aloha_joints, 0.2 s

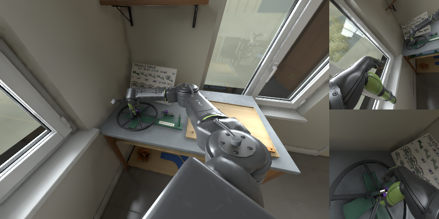R joints 75 45 -87 73 47 -60 65, 634 -344 83, 0 -2 -100, 91 -42 0, 52, tips 13 12 124, 24 79 126, 6 79 125, -10 40 66, -22 39 59. L joints 115 84 -30 130 -54 102 -142, 206 271 499, 24 -11 -97, -87 43 -26, 96, tips 15 12 123, 21 -106 124, 4 -106 125, -13 -107 122, -28 -104 102. Torso joints 400. Base. Head -48 42. Camera 77 -62 616, 50 -55 -67, -74 -67 0
[2.010, 1.468, -0.528, 2.267, -0.941, 1.787, -2.483, 1.00, 0.015, 0.012, 0.123, 0.021, -0.106, 0.124, 0.004, -0.106, 0.125, -0.013, -0.107, 0.122, -0.028, -0.104, 0.102, 1.301, 0.784, -1.519, 1.269, 0.826, -1.050, 1.135, 0.54, 0.013, 0.012, 0.124, 0.024, 0.079, 0.126, 0.006, 0.079, 0.125, -0.010, 0.040, 0.066, -0.022, 0.039, 0.059, 0.400, 0.000, 0.000, 0.000, -0.836, 0.734]

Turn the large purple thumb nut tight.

[2.013, 1.466, -0.526, 2.267, -0.940, 1.790, -2.479, 1.00, 0.015, 0.012, 0.123, 0.021, -0.106, 0.124, 0.004, -0.106, 0.125, -0.013, -0.107, 0.122, -0.028, -0.104, 0.102, 1.290, 0.802, -1.517, 1.371, 0.773, -1.140, 1.264, 0.52, 0.015, 0.014, 0.124, 0.024, 0.078, 0.126, 0.006, 0.079, 0.125, -0.010, 0.041, 0.066, -0.021, 0.039, 0.058, 0.400, 0.000, 0.000, 0.000, -0.836, 0.734]
